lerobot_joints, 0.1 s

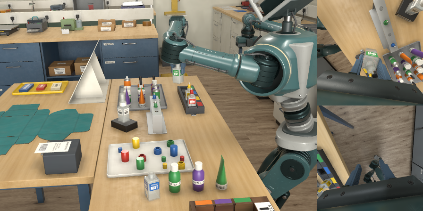R joints 130 95 -111 122 -83 107 -96, 308 -418 191, 0 0 -100, -82 -58 0, 52. L joints 103 23 -86 90 -77 99 -25, 462 65 229, -1 0 -100, 100 -5 -1, 37. Torso joints 392. Base. Camera -260 1404 650, 49 -79 -36, -86 -52 -2
{"right_j1.pos": 130.1, "right_j2.pos": 94.8, "right_j3.pos": -111.3, "right_j4.pos": 122.1, "right_j5.pos": -82.5, "right_j6.pos": 107.4, "right_j7.pos": -96.1, "right_grip.pos": 47, "left_j1.pos": 103.3, "left_j2.pos": 23.1, "left_j3.pos": -86.0, "left_j4.pos": 89.8, "left_j5.pos": -77.3, "left_j6.pos": 99.1, "left_j7.pos": -24.9, "left_grip.pos": 34, "t1.pos": 391.8, "forward.pos": 0.0, "left.pos": 0.0, "turn_left.pos": 0.0}

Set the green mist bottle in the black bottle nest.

{"right_j1.pos": 130.1, "right_j2.pos": 94.9, "right_j3.pos": -111.3, "right_j4.pos": 122.2, "right_j5.pos": -82.5, "right_j6.pos": 107.4, "right_j7.pos": -96.1, "right_grip.pos": 47, "left_j1.pos": 104.3, "left_j2.pos": 11.8, "left_j3.pos": -85.4, "left_j4.pos": 78.9, "left_j5.pos": -77.1, "left_j6.pos": 99.6, "left_j7.pos": -24.4, "left_grip.pos": 25, "t1.pos": 391.8, "forward.pos": -0.1, "left.pos": 0.0, "turn_left.pos": 0.0}
